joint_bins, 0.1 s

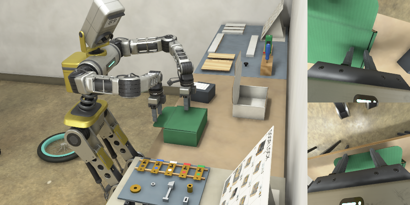R joints 99 24 -107 115 -88 75 93, 349 -45 85, 0 0 -100, 5 100 0, 66. L joints 93 19 -99 84 -86 82 61, 481 54 98, 0 0 -100, 4 100 0, 30. Torso joints 378. Base. Camera 833 -1592 989, -27 85 -46, 96 28 -6

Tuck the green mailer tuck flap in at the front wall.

126 128 126 127 125 126 128 153 126 123 134 115 131 124 113 137 128 128 128 128
